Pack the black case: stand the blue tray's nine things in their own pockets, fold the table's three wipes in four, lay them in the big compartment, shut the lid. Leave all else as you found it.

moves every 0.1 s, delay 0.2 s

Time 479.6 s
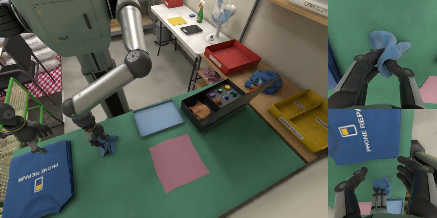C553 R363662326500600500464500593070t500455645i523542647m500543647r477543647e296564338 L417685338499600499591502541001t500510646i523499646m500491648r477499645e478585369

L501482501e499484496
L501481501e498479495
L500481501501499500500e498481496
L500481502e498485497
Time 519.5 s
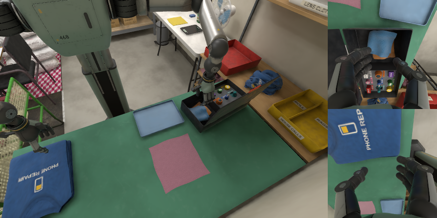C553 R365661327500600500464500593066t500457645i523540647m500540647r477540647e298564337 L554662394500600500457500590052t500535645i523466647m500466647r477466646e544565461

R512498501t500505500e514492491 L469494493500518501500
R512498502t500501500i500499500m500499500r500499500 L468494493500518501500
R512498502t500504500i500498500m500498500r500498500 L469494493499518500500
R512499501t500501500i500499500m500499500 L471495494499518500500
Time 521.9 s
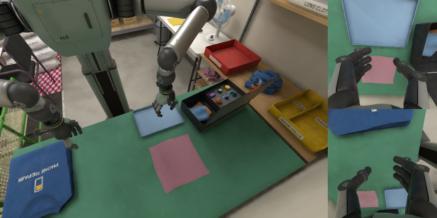C553 R399659328500600500464500593052t500464645i523534647m500533647r477534646e332558323 L503658370500600500594500533052t500535645i523466647m500466647r477466646e541561427

R511499501 L485499493500518500500
R512499501 L485499493500518501500e493496484
R513499502 L486499493500518501500
R512499501 L488499492499518500500
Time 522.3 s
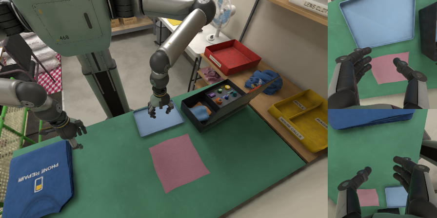C553 R405659329499600500464500593052t500464645i523534647m500533647r477534646e337558323 L496658366500600500600500506052t500535645i523466647m500466647r477466646e538561420

R512499501 L489500493500518500500
R512499501 L489500493500517500500
R512499502 L489499493500518500500
R512499502 L489499493500518500500
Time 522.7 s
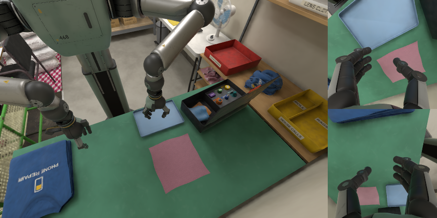C553 R411659329500600500464500593052t500464645i523534647m500533647r477534646e345558322 L491658362500600500597500475052t500535645i523466647m500466647r477466646e535559412

R512499502 L488499494500518500500
R511499502 L488500494500518500500
R512499502 L489500493499518500500
R512499501e514497501 L489499493499518500500e491496487
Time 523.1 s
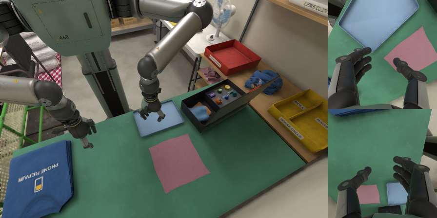C553 R416659330499600500464500593052t500464645i523534647m500533647r477534646e349559322 L487658359500600501588500452052t500535645i523466647m500466647r477466646e533559408

R512499502e515493501 L489499494500518500500
R512499502e515492501 L489499493500518500500
R512499502e514494501 L489499493500518500500
R512499501e513497501 L489500493500518500500
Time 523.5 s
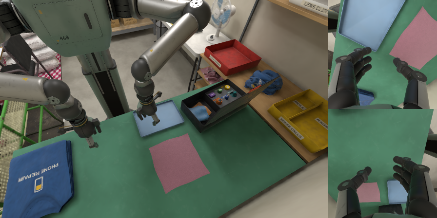C553 R422659330499600500464500593052t500464645i523534647m500533647r477534646e355557322 L482659355500600500571500430052t500535645i523466647m500466647r477466646e530558403

R511500501e512500501 L489500494500518500500
R511499502 L490499494500516500500
R509499502 L491499495500514500500
R507499501 L493499496500511500500
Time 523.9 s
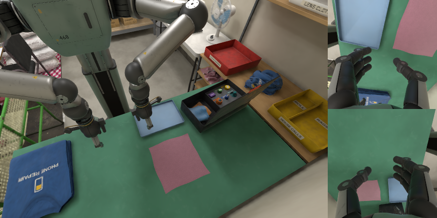C553 R427659330500600500464500593052t500464645i523534647m500533647r477534646e361556323 L478659352500600500549500413052t500535645i523466647m500466647r477466646e526557398

R504499501 L495500498500507500500
L497500499500504500500
hold
L499499501
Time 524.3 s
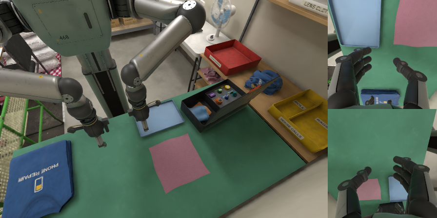C553 R430659331500600500464500593052t500464645i523534647m500533647r477534646e364556324 L476659350500600501536500407052t500535645i523466647m500466647r477466646e523556395

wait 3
R499500500
R498500500
hold
hold
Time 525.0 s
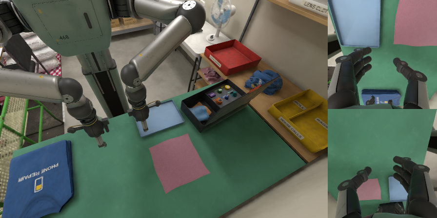C553 R430659331500600500464500593052t500464645i523534647m500533647r477534646e364556324 L476659350500600500535500406052t500535645i523466647m500466647r477466646e523556395

hold
B501503500
B503514500
B505528500
R504499502500500500500 B508541500
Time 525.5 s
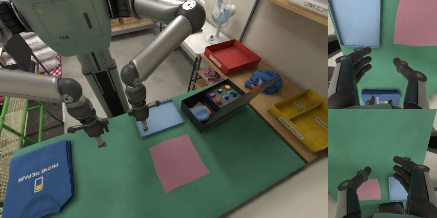C553 R430659331500600500464500593052t500464645i523534647m500533647r477534646e366556324 L476659350501600501536500407052t500535645i523466647m500466647r477466646e526556395

B510549501
B511555501
B511554501
B510549500
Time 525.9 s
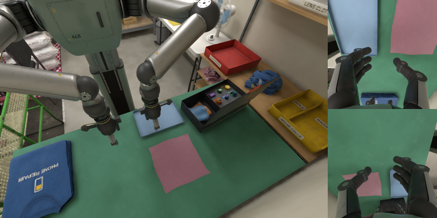C553 R446659334500600500464500593052t500464645i523534647m500533647r477534646e381556327 L492659353501600501536500407052t500535645i523466647m500466647r477466646e540556398

R495499500 B509541500
B506529500
B503515500
hold
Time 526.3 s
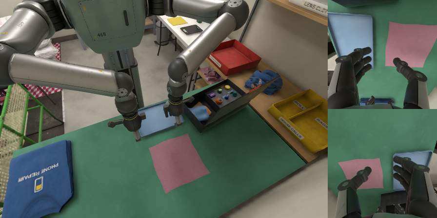C553 R470659337500600500464500593052t500464645i523534647m500533647r477534646e403556330 L515659357500600500536500407052t500535645i523466647m500466647r477466646e562556401

hold
hold
hold
hold
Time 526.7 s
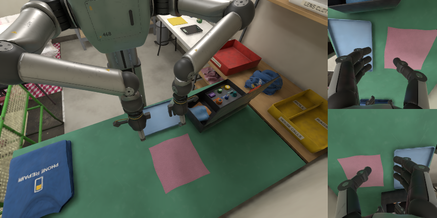C553 R472659338500600500464500593052t500464645i523534647m500533647r477534646e406556331 L518659357501600500536500407052t500535645i523466647m500466647r477466646e566556402

hold
hold
hold
hold
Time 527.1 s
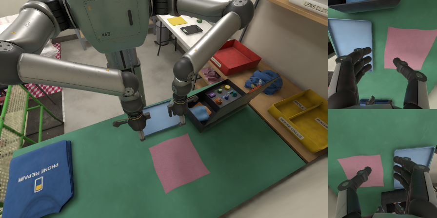C553 R473659338500600500464500593052t500464645i523534647m500533647r477534646e407556331 L519659357500600500536500407052t500535645i523466647m500466647r477466646e566556402

R499502501 L499502501
R499509501e501510500 L500509501e499510499
R500517501e501519500 L500517501e499518499
R499523501e501524500 L499523500e498524498
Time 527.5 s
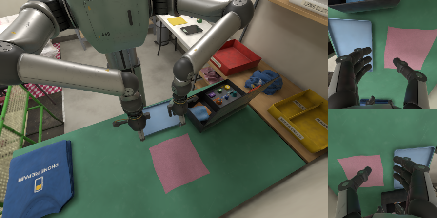C553 R473659338500600500464500593052t500464645i523534647m500533647r477534646e407556331 L518659357500600500536500407052t500535645i523466647m500466647r477466646e566557402

R499523500e501524500 L499523500e498524498
R499522501e501523500 L499522501e499523499
R499520501e501522500 L499520501e499522499
R499518502e501520500 L499517501e499520499
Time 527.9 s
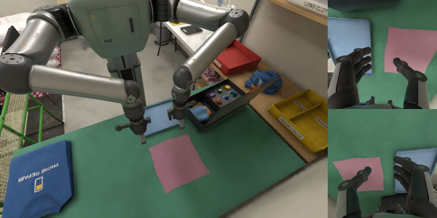C553 R473670338500600500464500593052t500464645i523534647m500533647r477534646e407568331 L519670357500600501536500407052t500535645i523466647m500466647r477466646e566568402

R499510501e500514500 L499509501e499514500
hold
hold
hold
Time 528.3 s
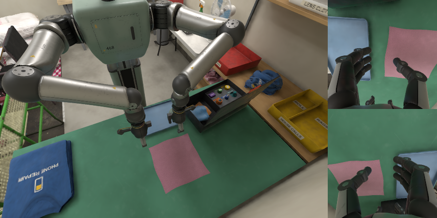C553 R473677338500600500464500593052t500464645i523534647m500533647r477534646e407573331 L518676357500600501536500407052t500535645i523466647m500466647r477466646e566574402

hold
hold
R503501495 L503501494
R506501488 L506502488
